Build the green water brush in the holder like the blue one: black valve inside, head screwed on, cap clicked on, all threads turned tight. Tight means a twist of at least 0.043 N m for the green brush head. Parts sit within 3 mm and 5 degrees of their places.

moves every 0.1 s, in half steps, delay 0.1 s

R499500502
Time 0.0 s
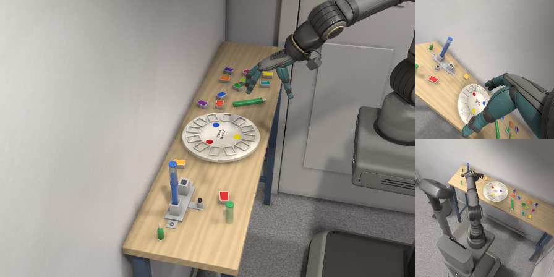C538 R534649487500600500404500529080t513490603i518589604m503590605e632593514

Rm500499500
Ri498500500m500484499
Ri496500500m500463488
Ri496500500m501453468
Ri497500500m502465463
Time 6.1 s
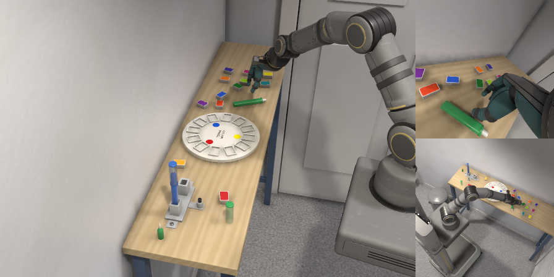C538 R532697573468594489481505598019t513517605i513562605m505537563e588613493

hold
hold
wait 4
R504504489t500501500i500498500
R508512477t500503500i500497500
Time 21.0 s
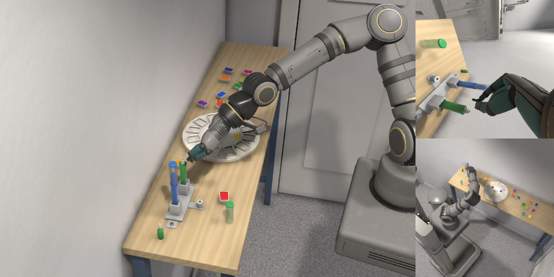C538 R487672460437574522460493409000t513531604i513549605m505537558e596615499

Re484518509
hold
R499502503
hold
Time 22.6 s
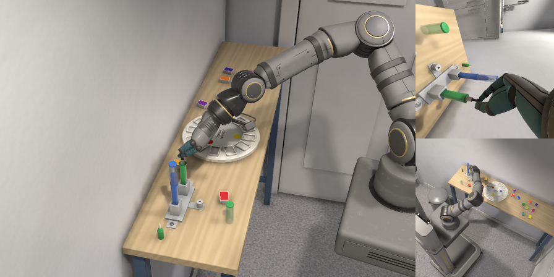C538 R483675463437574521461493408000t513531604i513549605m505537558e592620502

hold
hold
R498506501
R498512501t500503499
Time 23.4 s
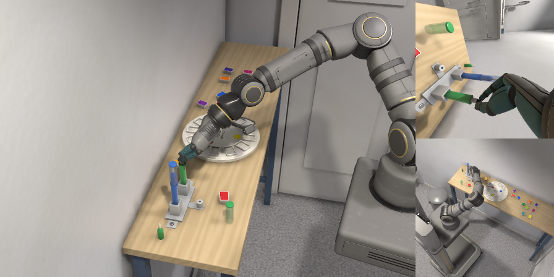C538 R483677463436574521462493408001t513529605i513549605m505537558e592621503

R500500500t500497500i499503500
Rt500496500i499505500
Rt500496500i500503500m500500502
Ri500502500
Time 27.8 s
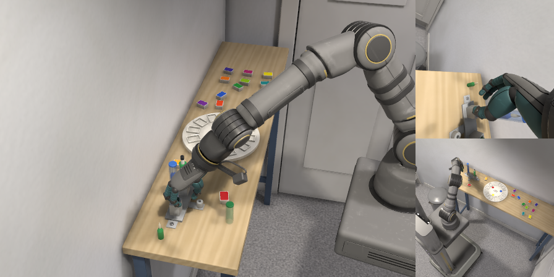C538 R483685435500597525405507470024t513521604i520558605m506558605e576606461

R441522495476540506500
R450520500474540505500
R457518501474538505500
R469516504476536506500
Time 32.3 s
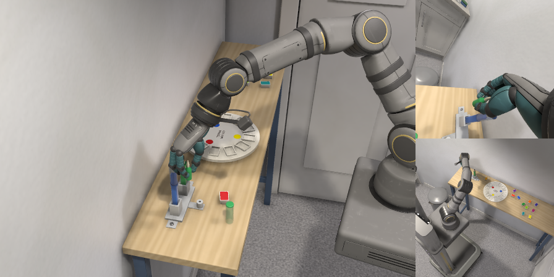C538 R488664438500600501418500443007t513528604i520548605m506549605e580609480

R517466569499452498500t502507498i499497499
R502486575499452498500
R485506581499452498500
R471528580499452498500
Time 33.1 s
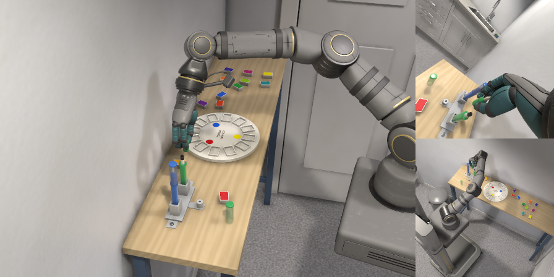C538 R484666461500600499459500409007t514528604i520549605m506549605e571627492

R489522511
hold
hold
R501498502t499507498
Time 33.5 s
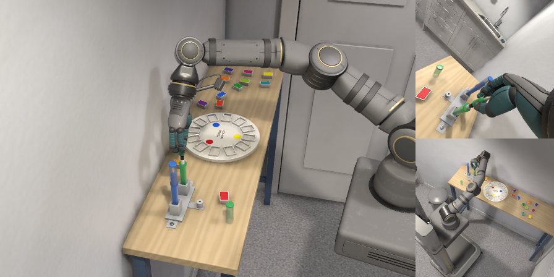C538 R482670463500600499468499405007t514528604i520549605m506549605e565633489

hold
hold
hold
hold
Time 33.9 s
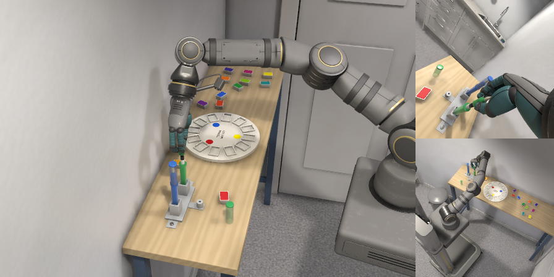C538 R482670463500600500468500405007t513528604i520549605m506549605e565633489

hold
R501506502
R501512502
R501516502
R502516499
hold
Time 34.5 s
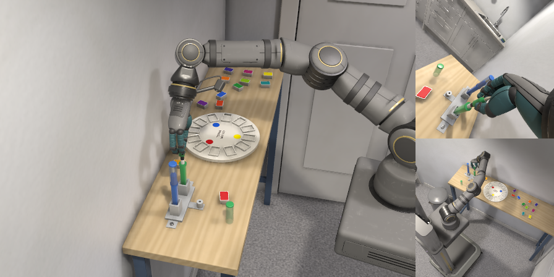C538 R482671464500600500468500405007t513528604i520549605m506549605e565633490

R500506500
hold
R501500502
hold
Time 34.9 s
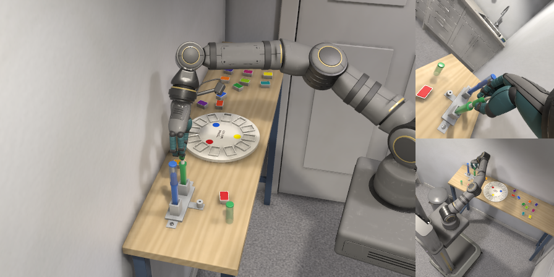C538 R482673463500600500468500405007t513528604i520549605m506549605e565634490

hold
R500512500t501510497i499495499m499496499
R500524500500506500500t501511497
R500524500502546499500m499495498e539478531
R501514502502590499500
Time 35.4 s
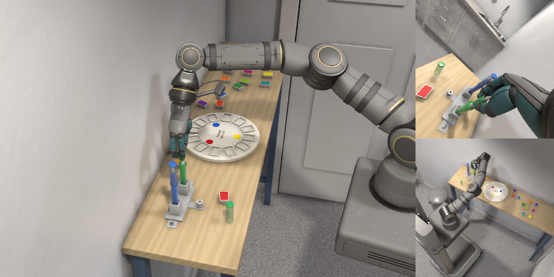C538 R482674463500600500467500405006t513529604i520549605m505549605e565634491

R503504501500628500500i499494498
R504502498499642503500
R503504497499646503500
R502504499500646500500
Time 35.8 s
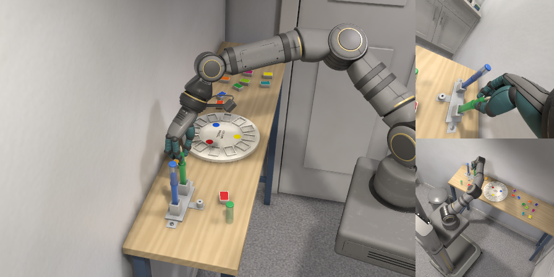C538 R482676463501600501420501440006t513530604i520548605m505549605e577621493

R501502502498646501500
R499498503499646503500
R496496502502646504500
R496496502502648504500e452516418
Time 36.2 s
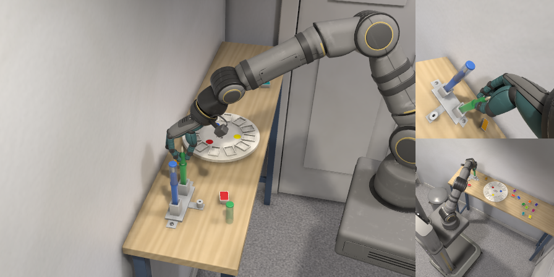C538 R482677463502600499402502519006t513530604i520548605m505549605e581604469

R496498502503648503500
R496498502503650501500
R497500499504648498500
R499500498504640498500t501508498i499497499m500496499
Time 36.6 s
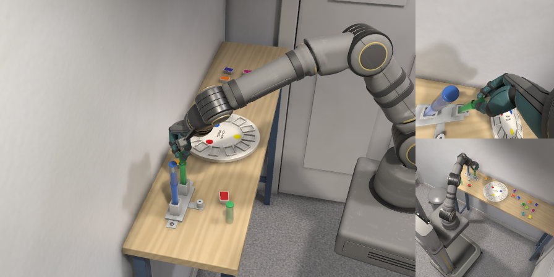C538 R482676464500600498448501585006t513529604i520548605m505549605e572608457

R503502497504600498500t500503499i500499499m500499499
R503502497502546499500t500499500i500501500m500501500
R503500497500472500500t500499500i500501500m500501500
R502500499499412498500t500498500i500502500m500502500
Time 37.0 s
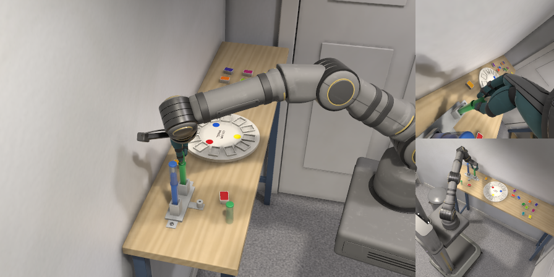C538 R481677463500600500509500600008t513528605i520549605m505550605e559622451

R503500501499374498500t500498500i500502500m500503500
R504500500500358500500t500497500i500503500m500503500e596412550
R504500500500354500500t500498500i500503500
R506500499500354500500
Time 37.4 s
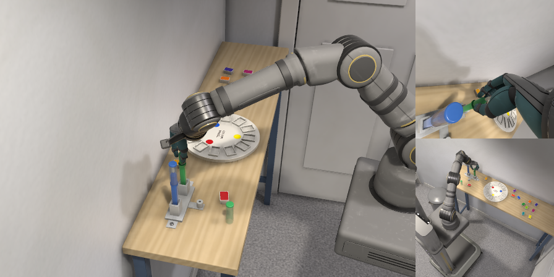C538 R481677463501600500453501588013t513526605i520551605m505553605e571609456

R504502500500356500500
R503502501498358501500m501501500
R499502503498358501500e514536635
R496496506498356501500
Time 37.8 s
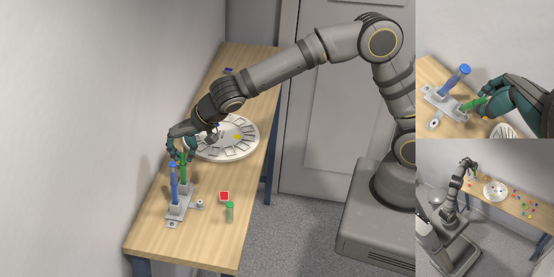C538 R483678463502600501403502525016t513525605i520553605m505554605e581603467

R494492507496356502500
R495488509494354502500
R497492508494356501500
R499498507496362500500t500503500i500498500m500498500
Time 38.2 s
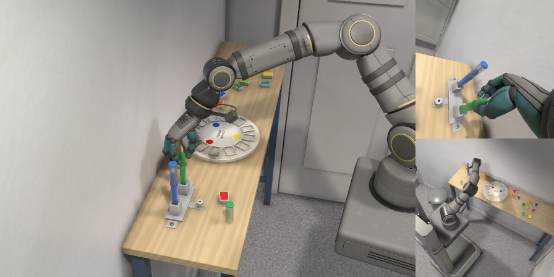C538 R482677463501600502416502446016t513525605i520554605m506554605e578617491

R500504504496398500500t500505500i500495500m500495500
R501504502497440499500
R503502501t500504499i499498499m500498499
R503500501500498500500t500508498i499497499m500498499
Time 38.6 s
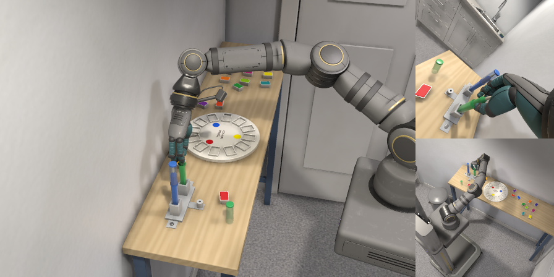C538 R481677464500600500465500406010t513528605i520550606m506551605e566634492

R503500501500540500500t501511496i499496498m500496498
R500498500500586500500
R503498501500624500500i499494498m499495498e590396512
R504500498500640500500
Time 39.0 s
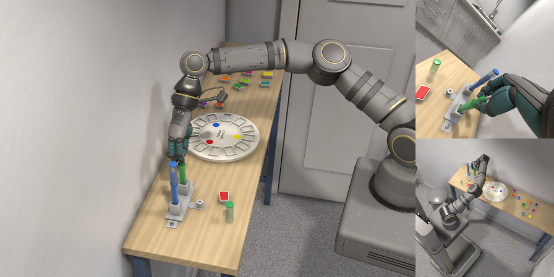C538 R482677464500600500451500413007t513530604i520550605m506551605e570631494

R506504498501644502500i499495499
R504504498501646502500
R502500499499646503500
R500496500499648503500
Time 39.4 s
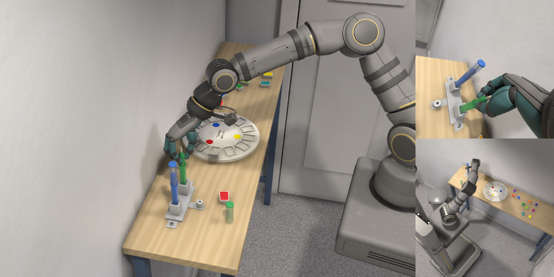C538 R482678463502600501403502475006t513530604i520549605m505550604e581610483

R496496502499648503500
R496496502502648504500e453514416
R494496502503648503500
R496498500505648502500
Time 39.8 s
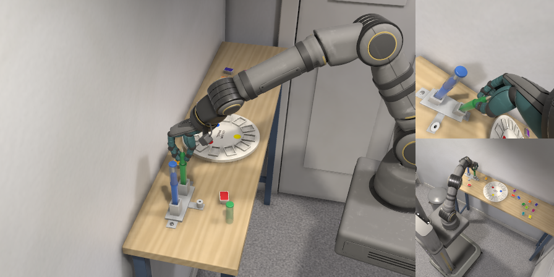C538 R482678463501600498417502555006t513530604i520549605m505550605e579604461

R496498500504648500500
R498500496502642499500t501507498i499496499m500496499
R501502497502604499500t500503499i500499499m500499499
R503502497501558497500t500499500i500501500m500501500
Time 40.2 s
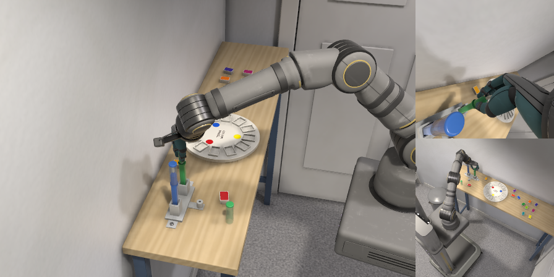C538 R481677464499600499485501599006t513530604i520549605m505550605e564615453

Rt500499500
Rt500498500i500502500m500502500
Ri500502500m500502500
Ri500502500
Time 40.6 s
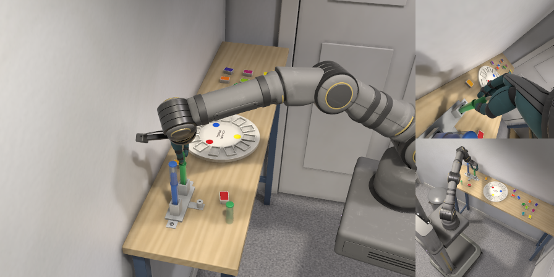C538 R482677463500600500511500599010t512528604i520551605m505552605e559623450

Rt501499500i500502500
Rt501498500i500502500
R501500502500478500500
R501500502500436500500
R503498501500394500500m501501500
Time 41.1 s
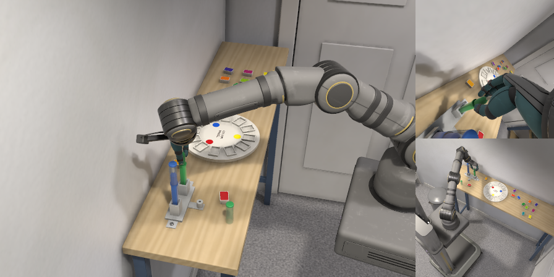C538 R481678463500600500505500600015t513526604i520554605m505553605e559623450

R505496502500368500500t500499500
R504498500498356501500
R505498502498354501500e584440560
R505500502497354499500
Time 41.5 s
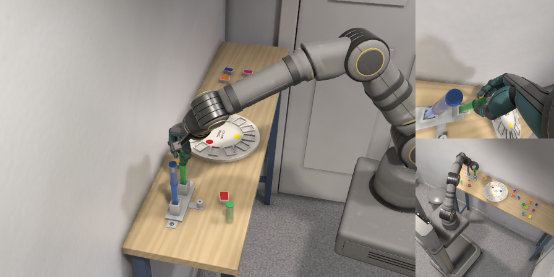C538 R482678463501600500437500578016t513525604i520554605m506554605e572608456

R503500503500358500500
R501500502500358500500
R497500503498358501500
R496496506496356502500e488590664
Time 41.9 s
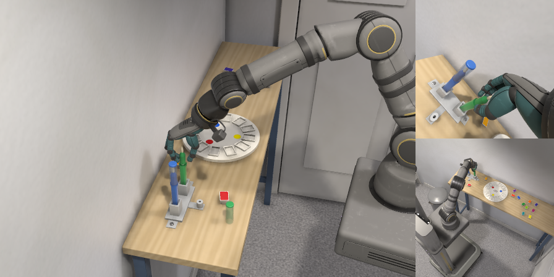C538 R483678463502600502400502507016t513525604i520554605m506554605e581604468

R495490509494354502500
R495488509494356502500
R497492508494358501500
R499500507496376500500t500503500i500496500m500496500
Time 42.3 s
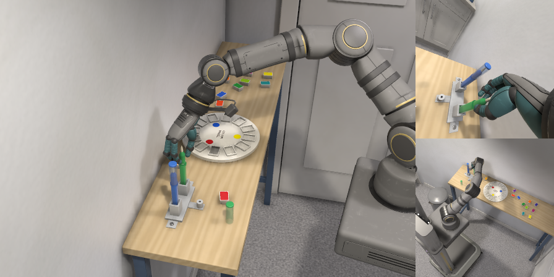C538 R482677463500600502427501431016t513525604i520554605m506554605e577620492

R502504504497414499500i500495500
Rm500495500
R503500501500484500500t500503500
R500498500500512500500t501509497i499495498m499496498
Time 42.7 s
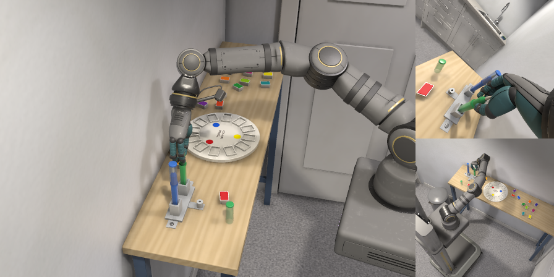C538 R482677464500600500467500406010t513527604i520550605m506550605e566634492

R500498500500558500500t502522491i498489496m499491495
R500498500500604500500t504528486i497485494m499487493
R504498500500634500500t504525488i497486494m499489494
R506502498498644501500t504522490m499488494e575370442
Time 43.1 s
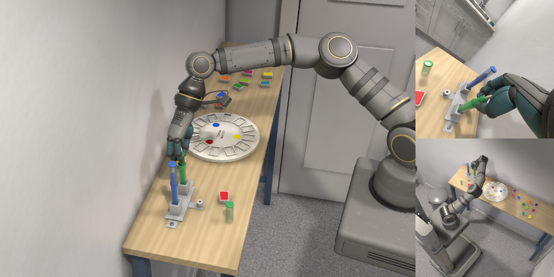C538 R482677464501600501437501422005t512531603i521549605m505548604e571629494

R504504498500646500500t503516494i497489496m499491496
R504504498501646502500t503515494i497490496m500492496
R502500499501644502500t503514495i497492497m500494497
R500496500500644504500t503511496m501495498
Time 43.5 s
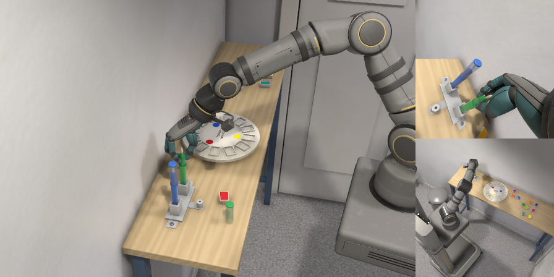C538 R482678463502600500400502503005t512530603i520549605m504547604e581605473

R497496503500644504500i498492497m501496498
R494496502502646504500m501496499e450522424
R496496502503648503500t502513496m500495498
R496498502504648500500
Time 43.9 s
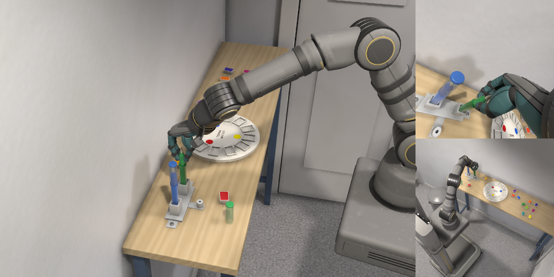C538 R482678463501600498427502568006t513530603i520549605m505548604e578604460

R498498501504648500500
R499500498503634501500t501509497i499494498m500496498
R501500497503592501500t500502500i500499500m500499500
R503500497502532499500t500499500i500501500m500501500
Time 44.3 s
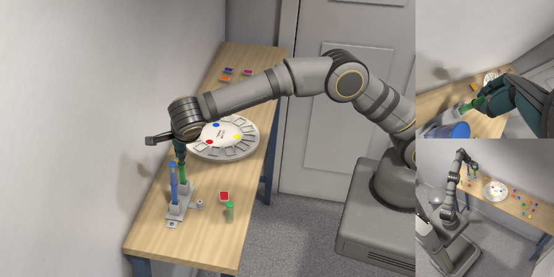C538 R481677463500600499499501600006t512530604i520549605m505548605e563617452

R503500501502458499500t500499500i500502500m500502500
R503498503499404498500t501498500i500502500m500502500
R503498503500370500500i500502500m500502500e591402546
R504498500500358500500t500498500m500502500
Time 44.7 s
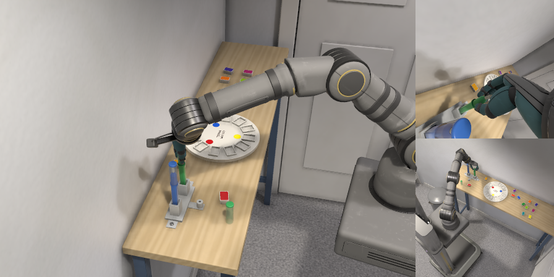C538 R481678463500600500478500598011t512527604i521551605m505550605e564616451

R504498500500354500500i500502500m500502500
R504500500499354498500t500499500m500502500
R503500503499356498500m500502500
R502500504498358501500t500499500
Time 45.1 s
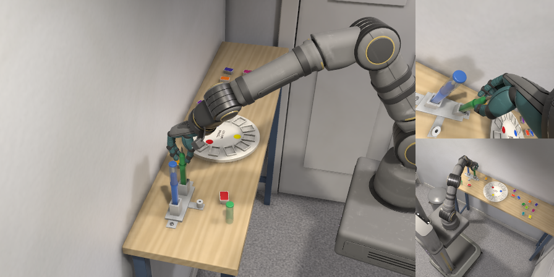C538 R482678463502600500413501549014t512526604i521553605m505553605e578604460

R498498505498358501500e512540640
R496496506496356502500i499500500
R494490507494354502500
R495488509494354502500
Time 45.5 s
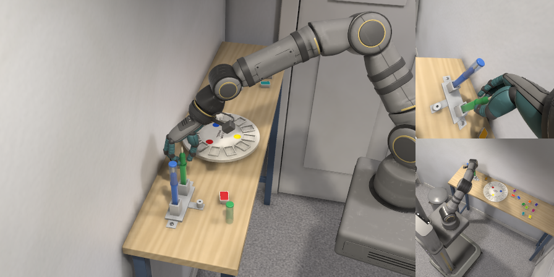C538 R482679463502600502404503471016t512525604i520554605m505554605e581608479

R497490508494356502500
R499498507496368500500t500502501i500496500m500498501
R502502504496406500500t500504501i500495500m500496501
R501504502497448499500t500505500m500495500
